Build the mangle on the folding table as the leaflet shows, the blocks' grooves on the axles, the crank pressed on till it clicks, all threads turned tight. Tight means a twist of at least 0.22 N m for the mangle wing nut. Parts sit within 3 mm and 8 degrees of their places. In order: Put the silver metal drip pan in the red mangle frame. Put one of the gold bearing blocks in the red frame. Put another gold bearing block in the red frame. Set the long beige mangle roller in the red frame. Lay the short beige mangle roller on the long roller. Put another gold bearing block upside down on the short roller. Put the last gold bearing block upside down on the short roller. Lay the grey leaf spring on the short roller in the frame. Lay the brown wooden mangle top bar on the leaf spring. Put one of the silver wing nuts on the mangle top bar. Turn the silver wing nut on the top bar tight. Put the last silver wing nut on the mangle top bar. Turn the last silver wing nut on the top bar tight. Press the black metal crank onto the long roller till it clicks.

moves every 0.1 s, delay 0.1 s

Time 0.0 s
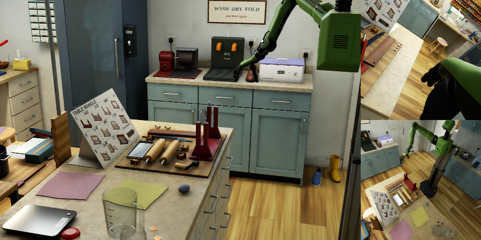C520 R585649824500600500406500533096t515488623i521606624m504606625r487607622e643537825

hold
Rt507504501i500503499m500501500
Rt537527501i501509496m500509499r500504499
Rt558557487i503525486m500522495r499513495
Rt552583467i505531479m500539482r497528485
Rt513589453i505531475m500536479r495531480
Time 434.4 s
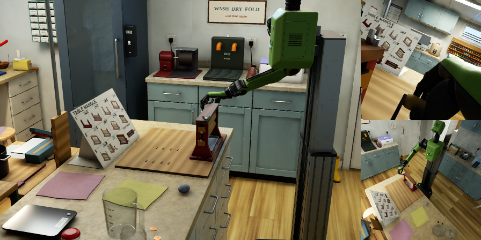C520 R531688811451586485413454519018t517530624i524563625m508563624r490543555e642629815

R499499497500500500500
R500500498500501499500
R500500499500501498500
R500500499500501498500
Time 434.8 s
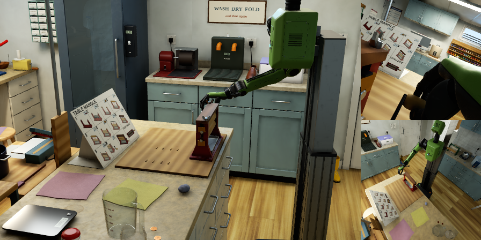C520 R531688810451586485413454520018t517530624i524563625m508563624r490543555e642629815

R500500499500501498500
R500501500500502498500
hold
R500500500500501499500t504535484
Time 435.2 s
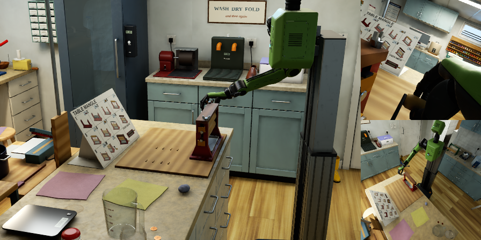C520 R531688810453587487413457522018t517530624i524563625m508563624r490543555e642629814

R500500500500501499500
R500500500500502498500
hold
R500500499500501499500
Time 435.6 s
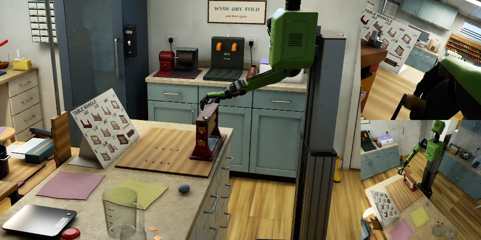C520 R531689810455588487412459524018t516530624i524563625m508563624r490543555e642630814

R500500499500501499500
R500500500500502498500
R500500500
R499500498500501499500
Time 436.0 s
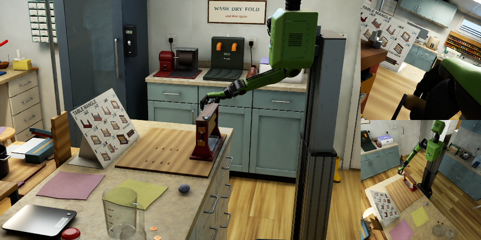C520 R531689810456589488412460525018t516530624i524563625m508563625r490543555e642630814

R499500496
hold
hold
hold
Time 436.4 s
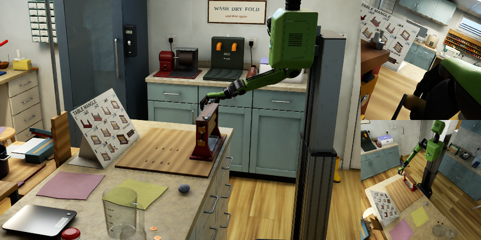C520 R531689809457589488412461526018t516530624i524563625m508563625r490543555e642631813

hold
hold
R499500500
hold
R499500500500500500500
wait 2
R499499497500500501500
R499499494500499502500
R498499492
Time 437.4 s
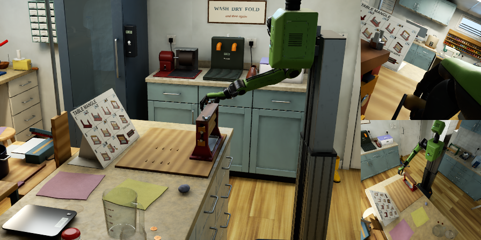C520 R530689808456589488412460526018t516530624i524563625m508563625r490543555e642631812

R498499492501499502500
R498499492501499502500
R499500492500499502500
hold
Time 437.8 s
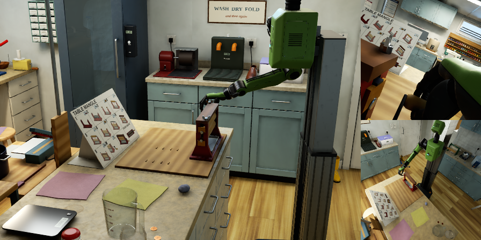C520 R530689806454588488413458524018t515530624i524563625m508564625r490543555e642633810

hold
hold
R500499498
R500499500
R501500502
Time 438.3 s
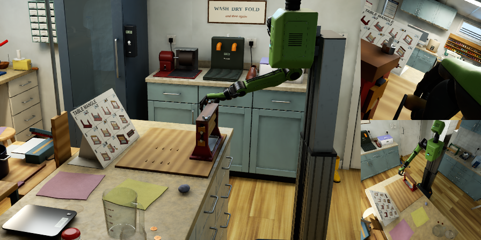C520 R530689806454588488413457524018t515530624i524563625m508564625r490543555e642633810

R501500504500499501500
R501500505
R501500506
R501500506
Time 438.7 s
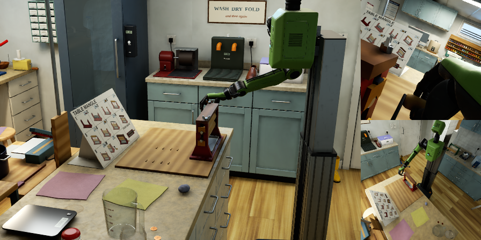C520 R530688806453588487413457523018t517530624i524563625m508564625r490543555e642631812

hold
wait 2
R500501503t502519494i498491497m498492497
Rt501500500i500499500m500499500
Rt500498500i500501500m500501500
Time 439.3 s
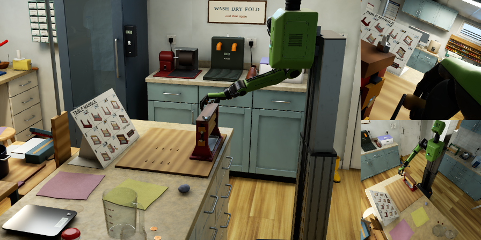C520 R530688807453587487413457523019t517530624i524564625m508564625r490543555e642631812

R500501502t500498500i500503500m501503500
Rt499497500i500504500m500504500
Rt499496500i500505500m500505500r500499503
Rt498496500i500503500m499503500r500499505
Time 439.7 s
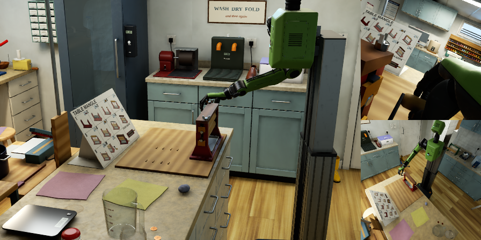C520 R530689808453588487413457523026t517526624i524567625m508567625r490543555e642631812

R500500500500500500500t498498500m498501500r500499505
R500500500t498500500i499500500r500499505
Rr500499505
Rr500499505
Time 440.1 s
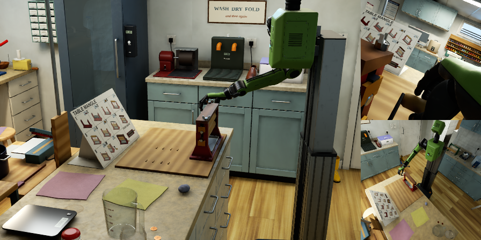C520 R530689808453588487413457523031t515524624i524569625m507569625r490542562e642631812

Rr500499503
Rr500499502
R500501503
R501503508
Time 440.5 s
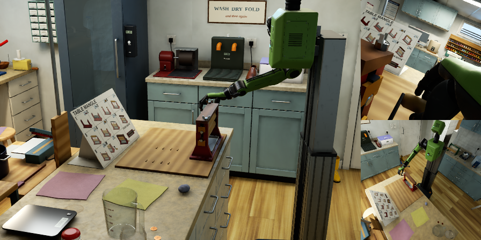C520 R530689808453588487413457523030t515524624i524569625m506569625r490540566e642631813

R501504510
hold
hold
hold
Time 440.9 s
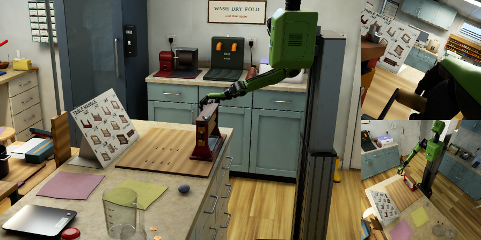C520 R531690811453588487413457523030t515524624i524569625m506569625r490540566e642630814

hold
hold
Rt500505500i500492500m500492500
Ri500490500m500490500
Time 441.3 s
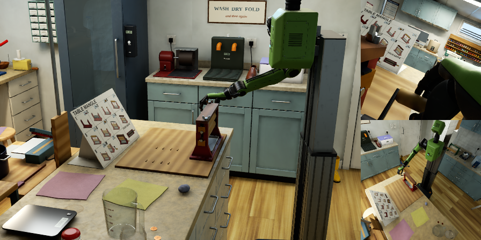C520 R531690811453588487413457523028t515525624i524568625m506568625r490540566e642630814

Rt500505500i500495500m500495500
R501500500t500505500i500500499
Rt500503499i500497499m500498499
Rt500507498i499494499m500495498r500501498
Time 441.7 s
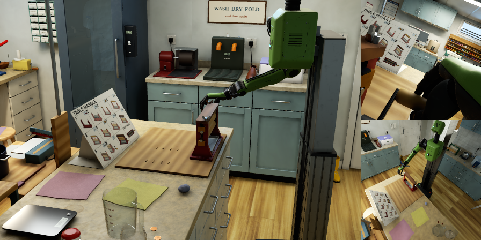C520 R531690811454588487413457523020t515529625i524565625m507563626r490540566e642630814

Rt500509497i499491498m499493497r500500497
Ri499492498
Rr500500497
Rm500495498r500500497
hold
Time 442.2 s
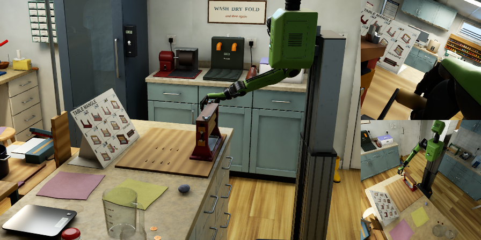C520 R531690811453588487413457523018t515529624i524563626m506562625r490540562e642630814

Rr500500497
hold
R500503500
R498509500501501501500r500501497
R498514500502501501500
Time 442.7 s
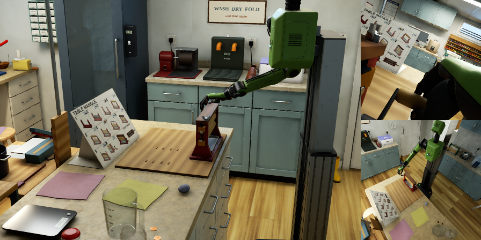C520 R530691811453587488413456523017t515530624i524563626m506562625r490541558e641631812

R499516499502501501500
R501516499r500501499
R502516499501500501500t501505499i499493498m500496499
R504516499t501503500i499494499r500502499
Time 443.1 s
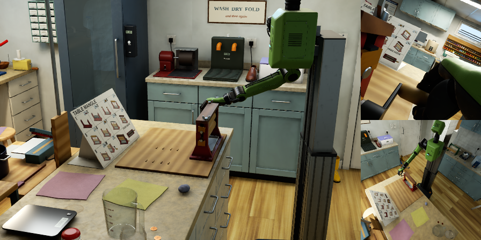C520 R530698811452587490414455523008t515537622i524562625m506558623r490542556e640636807

R506516498501500500500
R509515497t500501500
R511514497
R513512496
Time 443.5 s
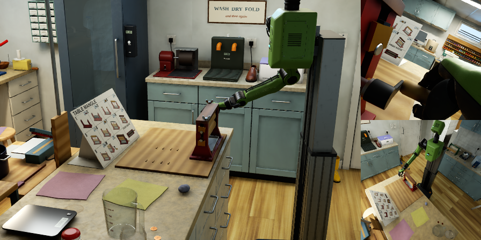C520 R531704810452587491414454523009t516539622i524567627m506559624r490543555e639638804

R516512495500500499500
R518511495
R519508495499499500500
R518505495
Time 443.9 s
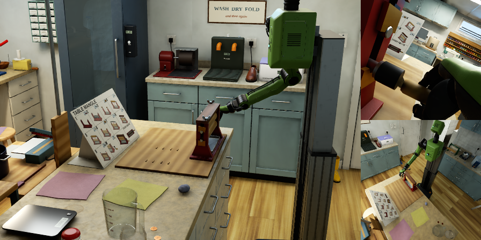C520 R537709809453588490413457524009t516539622i524567627m506558624r490543555e641638802

R517504494498499501500i499489497
R515502494498499501500
R516500494498498500500
R514497495t500503499i499492498
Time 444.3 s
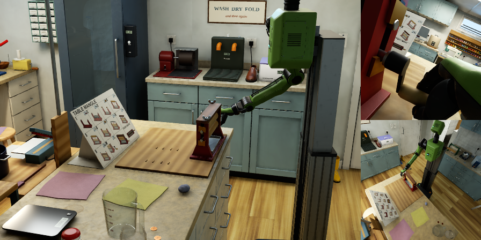C520 R543711808455588487412458524011t515536623i524564626m506559625r490543555e645637801

Ri499493498
Rt501506498m500497499
Ri499494498
hold
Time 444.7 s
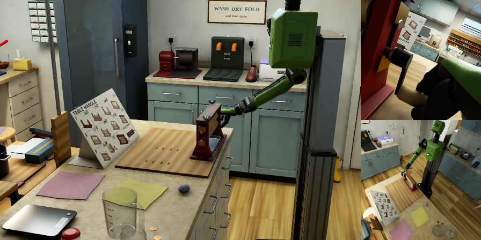C520 R545711807455588487412458523013t516533623i524564626m506559625r490543555e646636802

Rt500504499i500497499m500499499
Rt500501500i500501500m500501500
Rt500499500i500502500m500502500
Rt500499500i500503500m500503500
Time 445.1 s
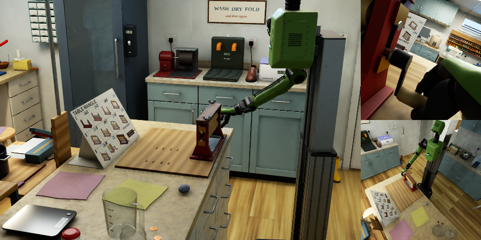C520 R545711807454588487412458523019t515529625i524565626m506562626r490543555e646636802

Rt501500499i500504500m500503499
Rt501495499i500507500m500509499r500499502
Rt501494499i500505499r500499505
Rt500493500i500502499m500506500r500499505
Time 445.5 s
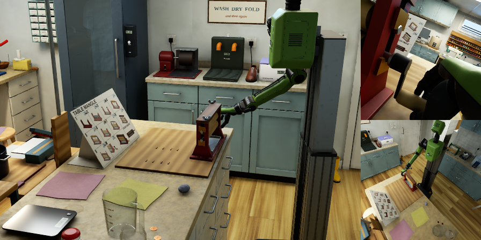C520 R545710807454588487412457523031t516524624i524571626m506569625r490543557e646636802

Rr500499505
Rt499500500r500499505
Rt500502500r500499504
Rr500499504
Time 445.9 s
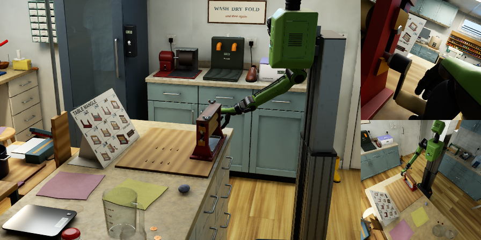C520 R545710807454588487412458523035t515521624i524571625m507571625r490541564e646636802

Rr500499502
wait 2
R503503499
R505505498
R507504497
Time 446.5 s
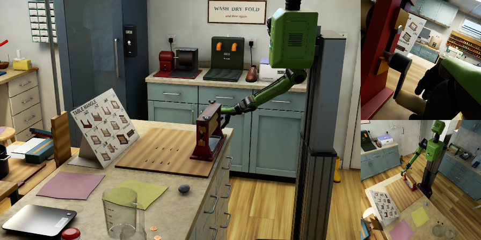C520 R546711807454588487412458523033t515523624i524571625m507571625r490540566e647636801

R507502497499500500500
R508501498
R508501498499500499500
R506500498i499498500
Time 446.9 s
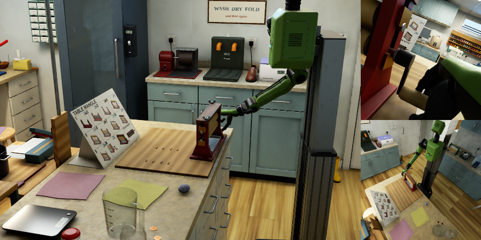C520 R548712806454588485412458523034t515523624i524572625m507571625r490540566e648635801

hold
Ri499497500
Ri500497500
R501498501t500495500i500503500m500505500
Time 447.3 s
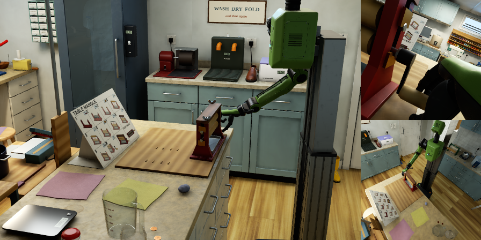C520 R549712805455588485412459523034t515523624i523572626m507571625r490540566e649635801

R502491503498499500500t500492501i500507500m500508500
R504483505496499499500i500509499
R506478506495498497500t500495500
R507477506495498496500i500502500
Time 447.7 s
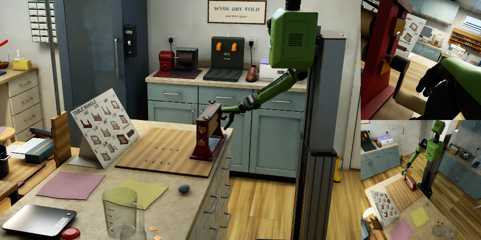C520 R551706807457588480411462524049t515515625i524580625m507579625r490540566e651630807

R506479506495498496500
R504480507495498495500
R502481507496499494500i500499500
R502482506496499494500
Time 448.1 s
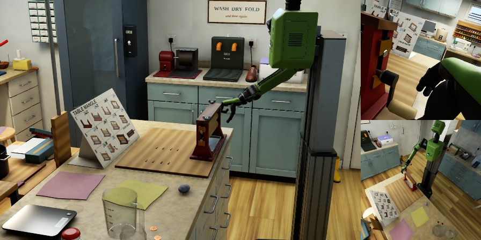C520 R553697810464589473408470524050t515514624i523580625m507579625r490540566e652619819

R502483506497499494500
R502484506497499493500
R502485505499500492500
R501486504500500491500
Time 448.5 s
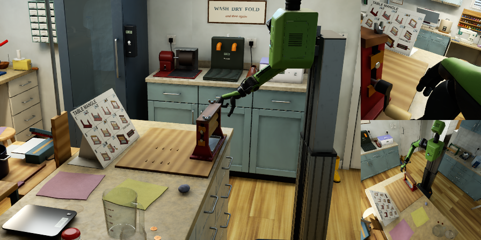C520 R555691812474592469405481524050t515514624i524579625m507579625r490540566e648608830

R501488503502501491500
R501490502504502492500
R502492501505502493500
R502492501505502494500
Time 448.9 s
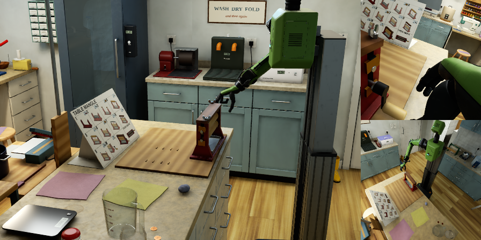C520 R556686813484595474404491526050t515514624i524579625m507579625r490540566e643599837

R502492501506502494500
R501492501506502495500
R501492501507502495500
R502491501507502495500
